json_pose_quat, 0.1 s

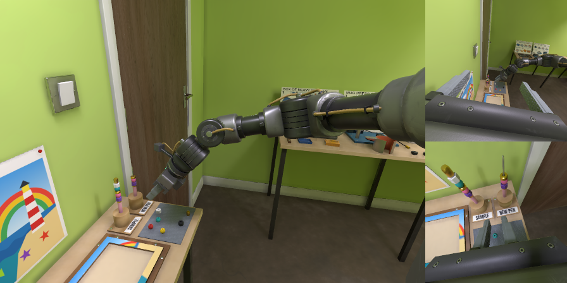R 711 -271 97, 56 30 -77, 48 -88 0, 24. L 536 147 504, 45 -86 -24, -89 -44 -9, 110. Camera 180 79 524, 59 -71 -37, -76 -65 2
{"right": {"position": [0.711, -0.271, 0.097], "rotation": [0.082, -0.912, -0.233, -0.329], "gripper": 0.024}, "left": {"position": [0.536, 0.147, 0.504], "rotation": [0.293, 0.655, -0.439, 0.541], "gripper": 0.110}}

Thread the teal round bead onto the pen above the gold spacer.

{"right": {"position": [0.680, -0.269, 0.066], "rotation": [0.084, -0.912, -0.233, -0.328]}, "left": {"rotation": [0.292, 0.656, -0.438, 0.541]}}
